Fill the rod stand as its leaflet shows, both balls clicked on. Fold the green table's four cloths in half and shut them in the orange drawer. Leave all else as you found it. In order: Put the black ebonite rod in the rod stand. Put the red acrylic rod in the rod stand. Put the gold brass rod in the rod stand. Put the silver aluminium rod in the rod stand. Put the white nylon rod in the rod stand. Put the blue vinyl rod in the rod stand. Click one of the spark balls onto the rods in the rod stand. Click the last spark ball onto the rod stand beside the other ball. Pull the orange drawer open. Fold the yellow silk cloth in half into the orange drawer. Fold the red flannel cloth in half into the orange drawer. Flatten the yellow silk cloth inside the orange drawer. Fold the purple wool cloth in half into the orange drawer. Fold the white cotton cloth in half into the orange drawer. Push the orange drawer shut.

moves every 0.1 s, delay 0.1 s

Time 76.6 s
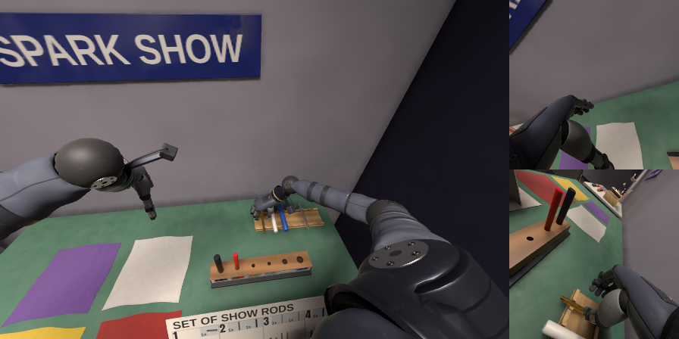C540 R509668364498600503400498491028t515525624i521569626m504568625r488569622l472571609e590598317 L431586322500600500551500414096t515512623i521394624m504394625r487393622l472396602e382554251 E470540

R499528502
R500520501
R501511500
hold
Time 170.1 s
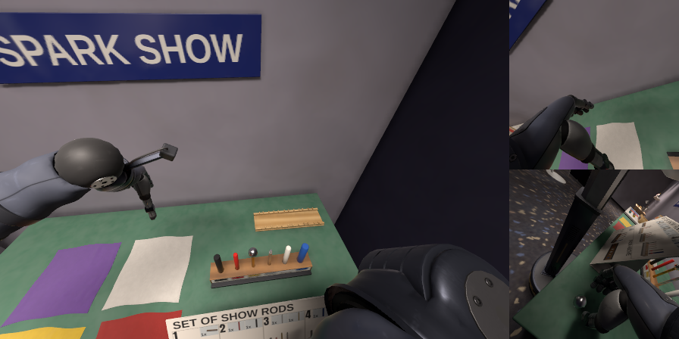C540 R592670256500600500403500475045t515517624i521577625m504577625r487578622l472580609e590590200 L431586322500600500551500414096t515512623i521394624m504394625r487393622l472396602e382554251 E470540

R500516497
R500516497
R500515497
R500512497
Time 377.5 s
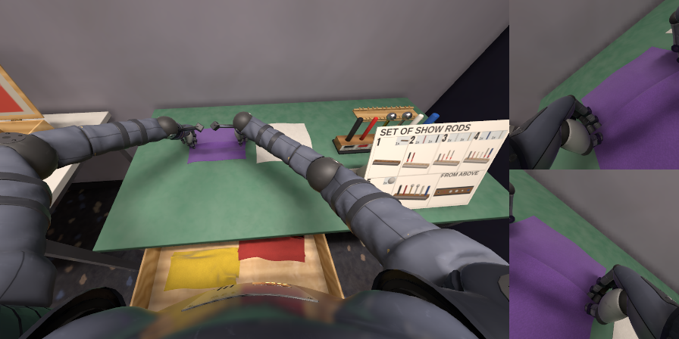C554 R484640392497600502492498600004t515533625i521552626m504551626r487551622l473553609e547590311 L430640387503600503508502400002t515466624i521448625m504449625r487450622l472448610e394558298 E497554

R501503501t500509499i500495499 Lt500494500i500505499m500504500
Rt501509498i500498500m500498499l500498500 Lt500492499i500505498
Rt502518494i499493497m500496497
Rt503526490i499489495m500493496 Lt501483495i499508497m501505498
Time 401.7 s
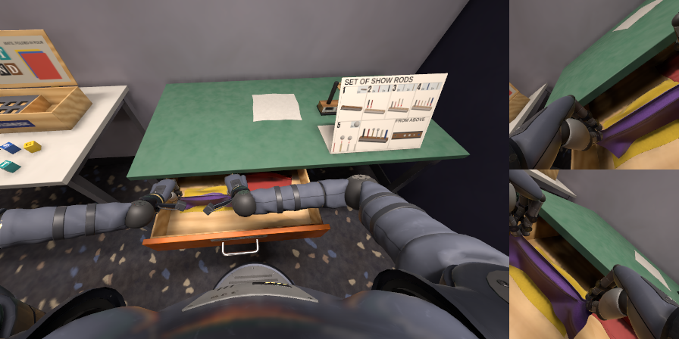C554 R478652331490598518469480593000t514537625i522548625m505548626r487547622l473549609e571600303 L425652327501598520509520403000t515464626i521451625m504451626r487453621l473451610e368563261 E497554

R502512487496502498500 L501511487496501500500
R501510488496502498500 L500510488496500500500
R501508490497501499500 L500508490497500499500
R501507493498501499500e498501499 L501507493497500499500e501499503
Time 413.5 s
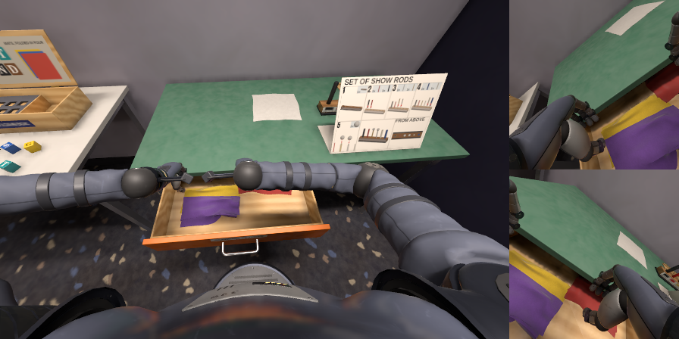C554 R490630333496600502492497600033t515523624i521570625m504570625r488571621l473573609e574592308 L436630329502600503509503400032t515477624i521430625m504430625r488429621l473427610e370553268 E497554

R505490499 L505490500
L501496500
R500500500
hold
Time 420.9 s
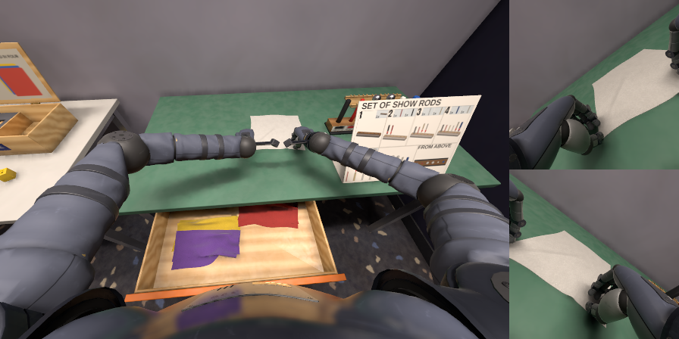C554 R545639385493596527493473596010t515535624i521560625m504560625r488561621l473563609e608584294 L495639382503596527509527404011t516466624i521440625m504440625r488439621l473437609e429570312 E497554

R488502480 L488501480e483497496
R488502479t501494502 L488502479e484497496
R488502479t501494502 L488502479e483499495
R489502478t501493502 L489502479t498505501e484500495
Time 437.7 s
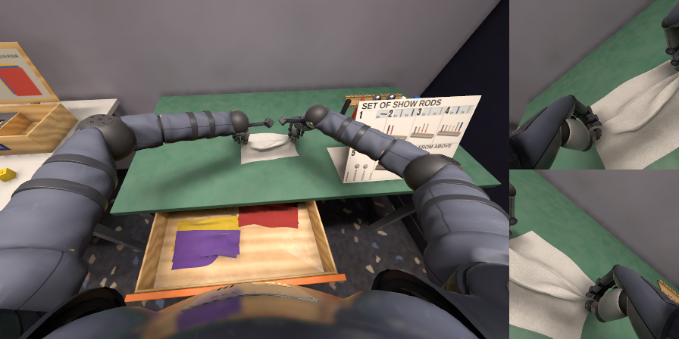C554 R542630389497600502490498599000t516537624i523552626m505552626r488547622l473549609e600578304 L490630382503600503509503400000t516458623i522445626m504445625r488451622l473449609e425560313 E497554

R499475496 L499476498500499500500
R499474496 L499474498
R499474495e505487501 L499475496e496483500
R498475492e506487500 L498475494
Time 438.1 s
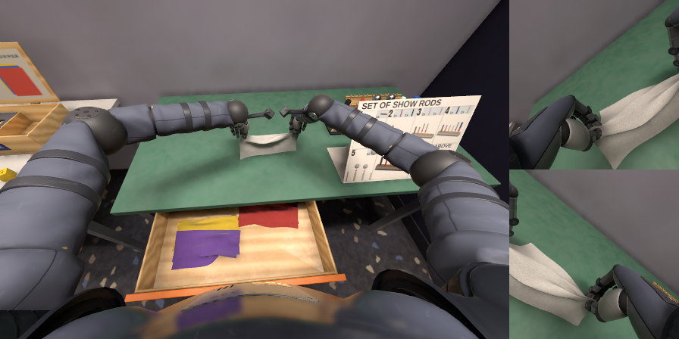C554 R541620387497600502490497599000t516537624i523552626m505552626r488547622l473549609e602575304 L489621381503600503510503401000t516458623i522445626m504445625r488451622l473449609e423555313 E497554

R497476489e506490499 L497476491
R495479485500500500500e506493498 L496478487
R495481483e507493497 L495480485
R495484482500501500500 L495484484500501500500
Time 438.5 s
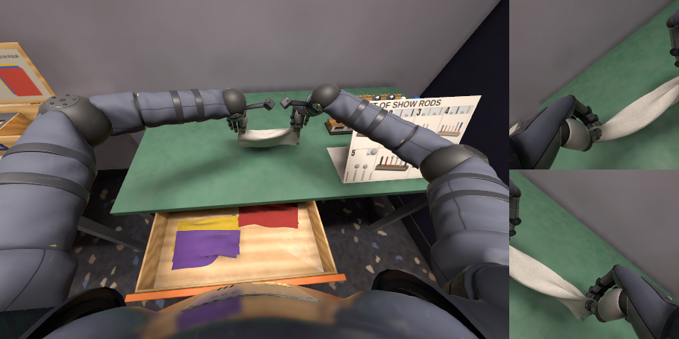C554 R540611383497600503490497599000t516537624i523552626m505552626r488547622l473549609e605570304 L488611378503600503510503401000t516458623i522445626m504445625r488451622l473449609e419549312 E497554

R496486483 L495486484
R496489486500501500500 L496489486
R497492490 L497491490
R498496495
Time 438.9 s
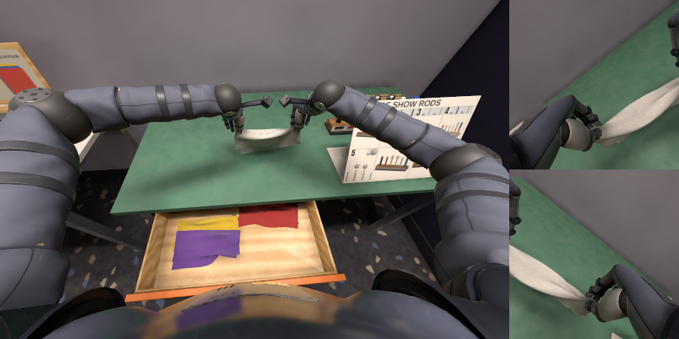C554 R538605376497600503491497600000t516537624i523552626m505552626r488547622l473549609e607568303 L486605371503600504509503400000t516458623i522445626m504445625r488451622l473449609e414545310 E497554

R500499498 L500499499
hold
hold
hold
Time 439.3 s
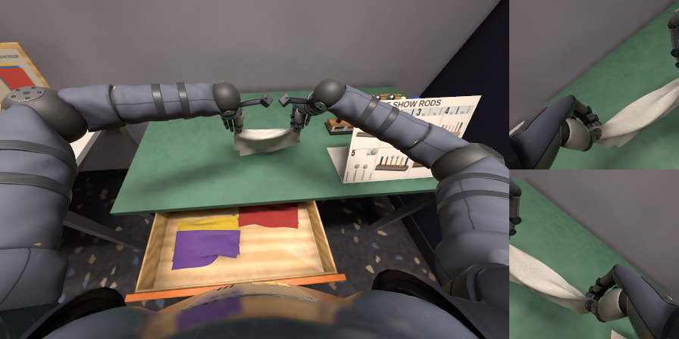C554 R538604374497600503492497600000t516537624i523552626m505552626r488547622l473549609e607568302 L486604370503600503509503400000t516458623i522445626m504445625r488451622l473449609e413544310 E497554

B498500500
B488500500
B472500501
B458500501
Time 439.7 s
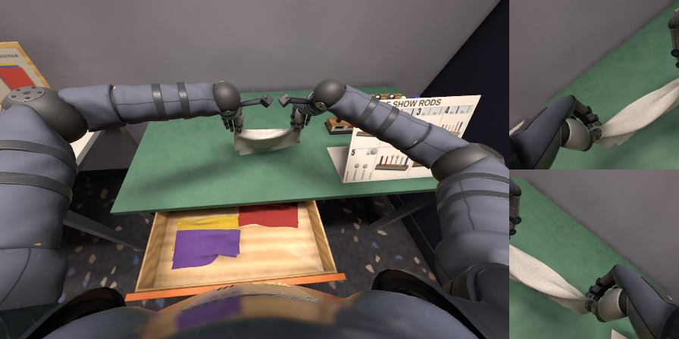C554 R538604374497600503492497600000t516537624i523552626m505552626r488547622l473549609e607568301 L486604370503600503509503400000t516458623i522445626m504445625r488451622l473449609e414544308 E497554

B448500501
R500495493 B444500501
B445500501
B453500501
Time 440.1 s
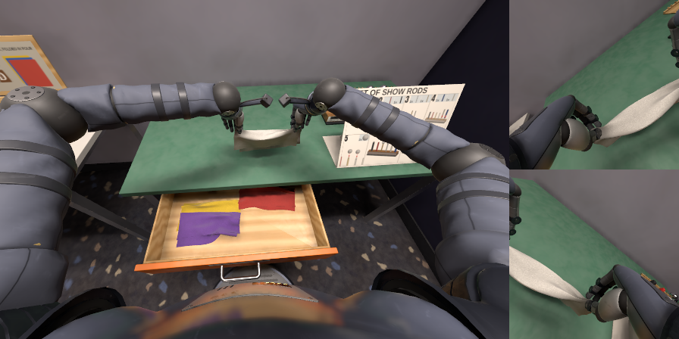C554 R538603374497600503492497600000t516537624i523552626m505552626r488547622l473549609e607568303 L486603370503600504509503400000t516458623i522445626m504445625r488451622l473449609e413544310 E497554

B466500501
B482500500
hold
hold
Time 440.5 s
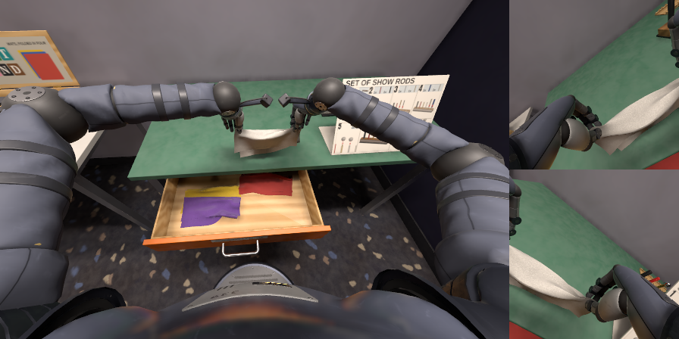C554 R538603375497600503492496600000t516537624i523552626m505552626r488547622l473549609e607568303 L486603370503600504509503400000t516458623i522445626m504445625r488451622l473449609e413545311 E497554

hold
hold
hold
hold
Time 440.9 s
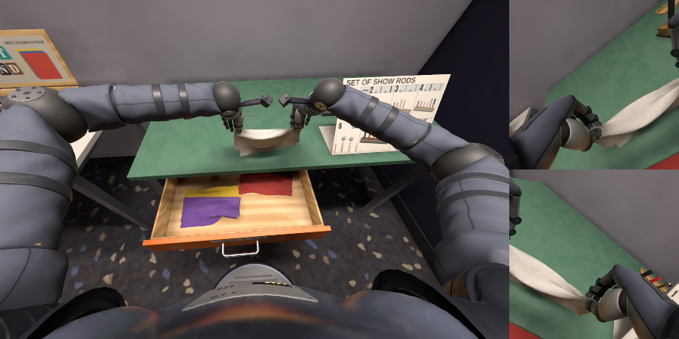C554 R538604374497600503492497600000t516537624i523552626m505552626r488547622l473549609e607568302 L486604370503600503509503400000t516458623i522445626m504445625r488451622l473449609e413545309 E497554

hold
hold
hold
hold
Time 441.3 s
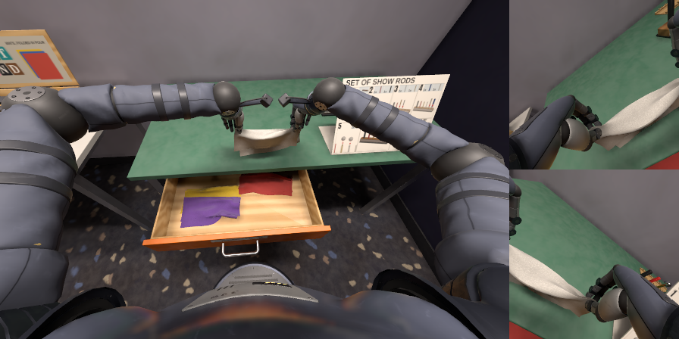C554 R538604374497600503492497600000t516537624i523552626m505552626r488547622l473549609e607568302 L486604370503600503509503400000t516458623i522445626m504445625r488451622l473449609e413545309 E497554

hold
hold
hold
hold
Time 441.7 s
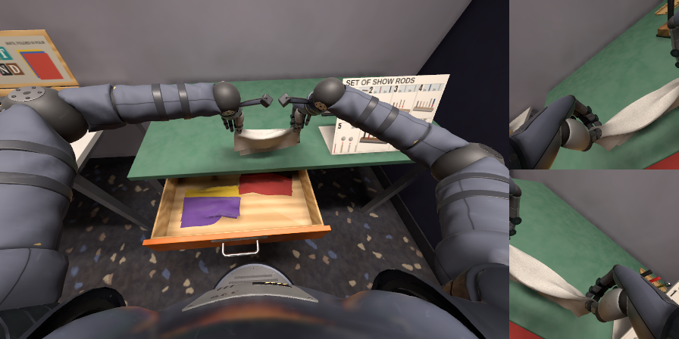C554 R538604374497600503492497600000t516537624i523552626m505552626r488547622l473549609e607568302 L486604370503600503509503400000t516458623i522445626m504445625r488451622l473449609e413545310 E497554

hold
hold
hold
hold
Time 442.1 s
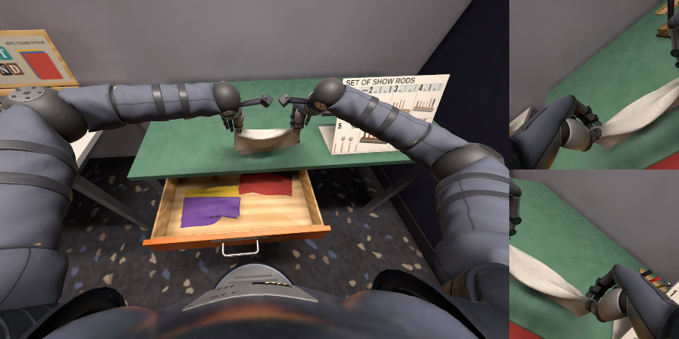C554 R538604374497600503492497600000t516537624i523552626m505552626r488547622l473549609e607568302 L486604370503600503509503400000t516458623i522445626m504445625r488451622l473449609e413545310 E497554

hold
hold
hold
hold
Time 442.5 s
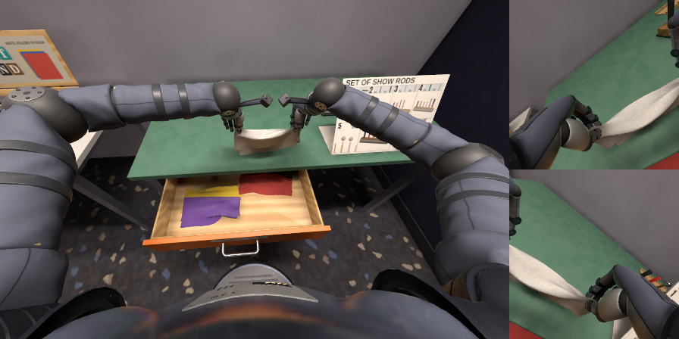C554 R538604374497600503492497600000t516537624i523552626m505552626r488547622l473549609e607568302 L486604370503600503509503400000t516458623i522445626m504445625r488451622l473449609e413545310 E497554

hold
hold
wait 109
R501501491 L501501491
R502502481500500499500 L502502481
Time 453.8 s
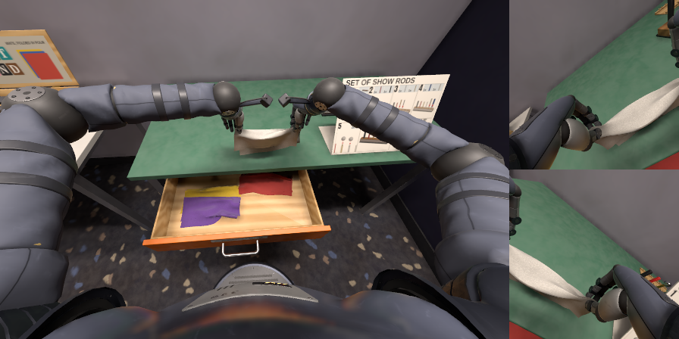C554 R538604374497600503492497600000t516537624i523552626m505552626r488547622l473549609e607568302 L486604370503600503509503400000t516458623i522445626m504445625r488451622l473449609e413545310 E497554

R504503472 L504503472500500499500
R504503466500500499500 L504503467
R504504464499500499500 L505504464500501499500e493500497
R504505465499500499500 L505505465499501499500e496498498
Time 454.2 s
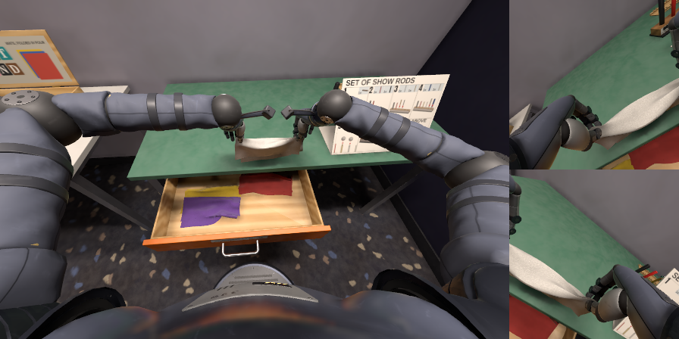C554 R539605362498600503492497600000t516537624i523552626m505552626r488547622l473549609e612569298 L488605358504600504509503400000t516458623i522445626m504445625r488451622l473449609e411546309 E497554

R504508466499500499500 L504508466
R504512466498500499500 L504512467499500499500
R503516468498500499500e510501487 L503516468498500499500
R502519470498500499500 L502519470
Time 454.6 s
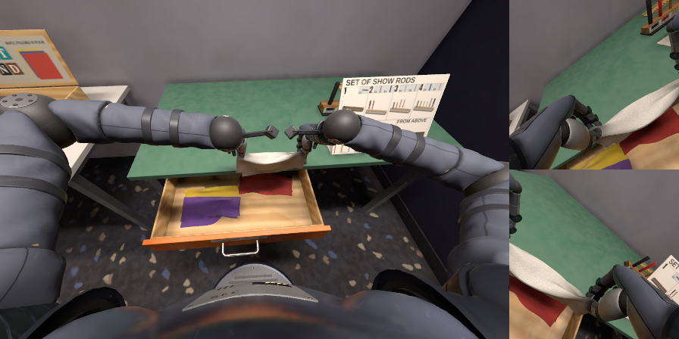C554 R541609347500600502492498600000t516537624i523552626m505552626r488547622l473549609e618570291 L490609343506600503508502400000t516458623i522445626m504445625r488451622l473449609e409546308 E497554

R502520472 L502521471498501500500
R502522472498500500500 L503522471498501500500
R502522472497500500500 L503523472497500500500e506513502
R502523472497500500500 L502523473497500500500
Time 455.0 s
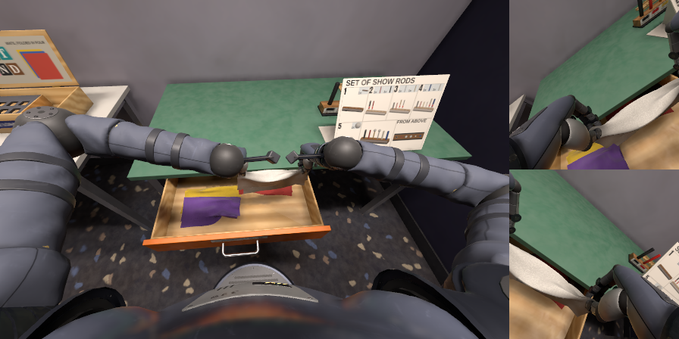C554 R542618335500600499492501600000t516537624i523552626m505552626r488547622l473549609e621572286 L491618330506600500508499400000t516458623i522445626m504445625r488451622l473449609e410553308 E497554

R502524474497500500500 L501524474497500500500
R502525475496500500500 L502525474496500500500
R502526476496500499500 L502526476496500500500
R502526476496500499500 L502526477496500500500e506517500
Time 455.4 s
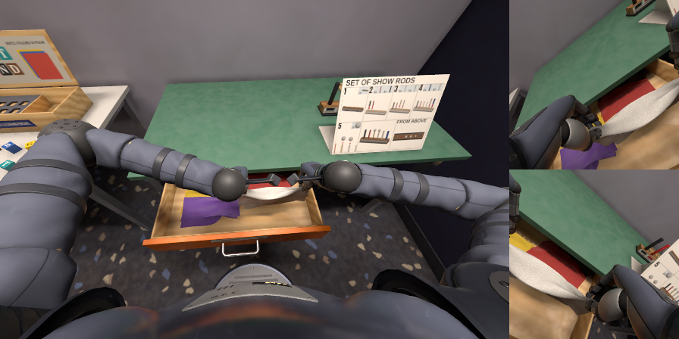C554 R543628324500600495492505600000t516537624i523552626m505552626r488547622l473549609e624575281 L492629319506600495508494400000t516458623i522445626m504445625r488451622l473449609e412560309 E497554

R502525477496500500500 L501525478497500500500e506517499
R502522480497500500500 L502522480497501500500e505515499
R501518484497500500500 L501518483497501500500
R500513488 L500513488498500500500
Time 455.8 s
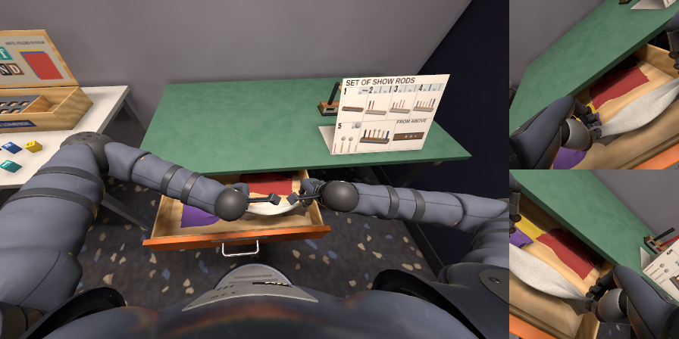C554 R544639314501599490492510599000t516537624i523552626m505552626r488547622l473549609e625579276 L492639310506599490507490401000t516458623i522445626m504445625r488451622l473449609e415567308 E497554

R500507494 L500507493
hold
hold
hold
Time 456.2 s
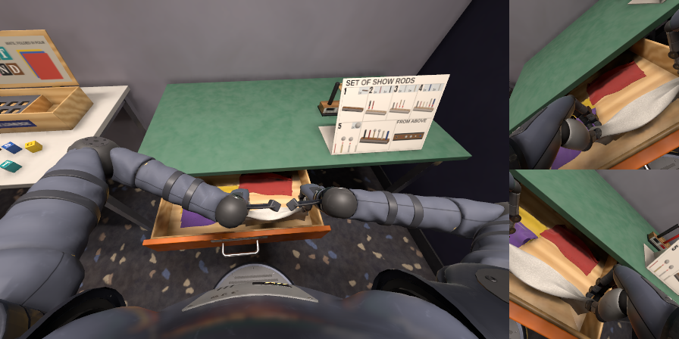C554 R544641312501599488492512599000t516537624i523552626m505552626r488547622l473549609e625580275 L492642307507599489507489401000t516458623i522445626m504445625r488451622l473449609e415570308 E497554

R500500500
L500501501
R500504502 L500504503
R500509504 L500509504
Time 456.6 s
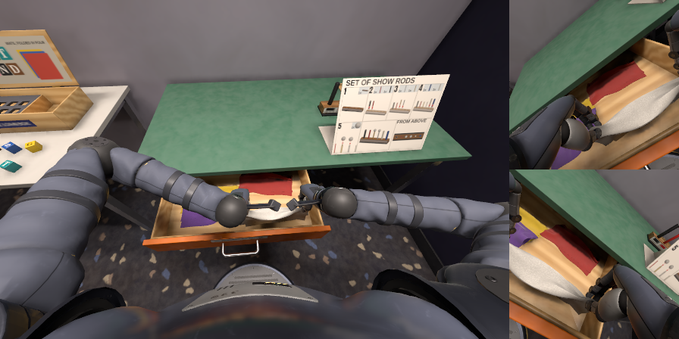C554 R544642312501599488492512599000t516537624i523552626m505552626r488547622l473549609e625580275 L492642308507599489507489401000t516458623i522445626m504445625r488451622l473449609e415570308 E497554

R499514506 L499514506
R499517506e496504503 L499517506
R500519504 L499519504
R500519502 L500519502
